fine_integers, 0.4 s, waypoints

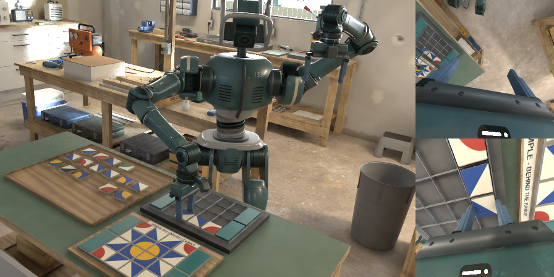R 546 -208 34, -1 0 -100, 79 -62 0, 47. L 349 242 458, 1 0 -100, 0 100 0, 110. Base. Camera 1681 -238 750, -93 7 -37, 5 100 7
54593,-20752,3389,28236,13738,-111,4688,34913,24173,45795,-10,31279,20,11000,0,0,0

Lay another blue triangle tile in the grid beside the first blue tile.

54602,-20755,3383,28233,13732,-113,5687,34928,24150,45776,-10,31280,21,11000,1,-2,-1
